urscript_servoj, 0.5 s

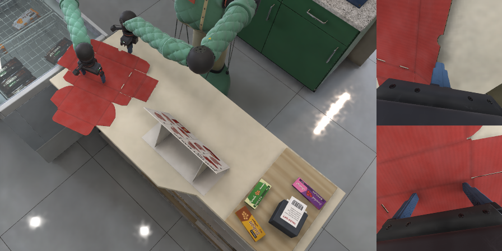R joints 76 54 -77 107 -98 94 46, 752 -287 15, 0 0 -100, 12 -99 0, 110. L joints 104 5 -104 116 -92 77 27, 524 -207 45, 15 2 -99, -98 -11 -16, 0. Torso joints 605. Base. Camera 1377 580 1499, -39 -18 -90, -51 86 5
servoj([1.3257, 0.9363, -1.3414, 1.8746, -1.7103, 1.6374, 0.7995]) # right
rq_move(0) # right
servoj([1.8075, 0.0955, -1.8065, 2.0303, -1.5970, 1.3523, 0.4726]) # left
rq_move(255) # left
set_torso([0.605])
set_base([0.000, 0.000, 0.0000])

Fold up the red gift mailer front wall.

servoj([1.3171, 0.9371, -1.3467, 1.8763, -1.7151, 1.6291, 0.7958]) # right
servoj([1.7535, 0.1021, -1.7925, 2.0207, -1.5387, 1.3319, 0.4468]) # left
